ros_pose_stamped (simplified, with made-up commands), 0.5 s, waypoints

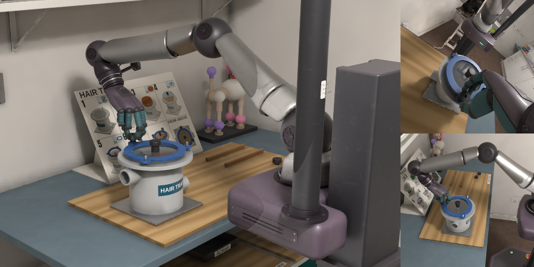R 577 96 198, 0 0 -100, -100 -4 0, 21, tips 15 27 124, 24 64 125, 6 63 124, -10 40 62, -21 39 56. Base. Camera -712 1014 685, 71 -64 -29, -67 -74 0
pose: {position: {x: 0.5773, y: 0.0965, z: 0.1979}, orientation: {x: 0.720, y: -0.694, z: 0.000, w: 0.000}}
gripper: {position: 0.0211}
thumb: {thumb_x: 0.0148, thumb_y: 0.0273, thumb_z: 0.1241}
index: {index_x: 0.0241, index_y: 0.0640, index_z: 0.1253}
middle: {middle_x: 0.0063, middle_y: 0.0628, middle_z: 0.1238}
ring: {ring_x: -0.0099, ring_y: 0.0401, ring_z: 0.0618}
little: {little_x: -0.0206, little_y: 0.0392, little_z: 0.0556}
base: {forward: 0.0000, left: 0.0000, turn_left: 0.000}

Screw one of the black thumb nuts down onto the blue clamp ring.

pose: {position: {x: 0.5781, y: 0.0961, z: 0.1989}, orientation: {x: 0.299, y: -0.954, z: 0.006, w: -0.001}}
gripper: {position: 0.0060}
thumb: {thumb_x: 0.0174, thumb_y: 0.0391, thumb_z: 0.1211}
index: {index_x: 0.0223, index_y: 0.0565, index_z: 0.1235}
middle: {middle_x: 0.0064, middle_y: 0.0600, middle_z: 0.1230}
ring: {ring_x: -0.0098, ring_y: 0.0410, ring_z: 0.0573}
little: {little_x: -0.0207, little_y: 0.0401, little_z: 0.0523}
